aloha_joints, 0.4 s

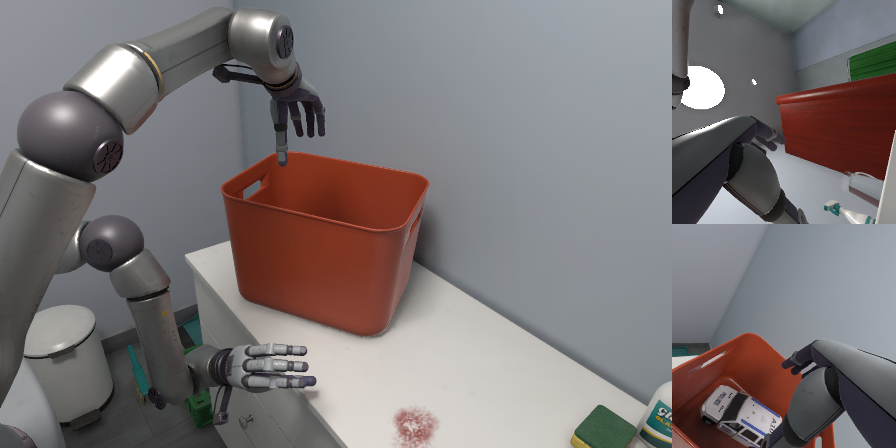R joints -25 33 55 -15 56 -8, 632 -102 1169, 14 3 -99, 86 50 13, 106, tips 17 -12 136, 28 114 137, 5 116 138, -18 116 134. L joints -43 88 96 -35 -105 -53, 444 -347 876, 65 -76 6, 50 36 -79, 106, tips 17 12 136, 28 -115 137, 6 -116 138, -18 -116 134. Camera 108 -731 1446, 63 61 -48, 71 -70 4
[-0.742, 1.529, 1.671, -0.611, -1.829, -0.925, 1.00, 0.017, 0.012, 0.136, 0.028, -0.115, 0.137, 0.006, -0.116, 0.138, -0.018, -0.116, 0.134, -0.440, 0.577, 0.957, -0.263, 0.974, -0.145, 1.00, 0.017, -0.012, 0.136, 0.028, 0.114, 0.137, 0.005, 0.116, 0.138, -0.018, 0.116, 0.134]

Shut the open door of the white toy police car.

done
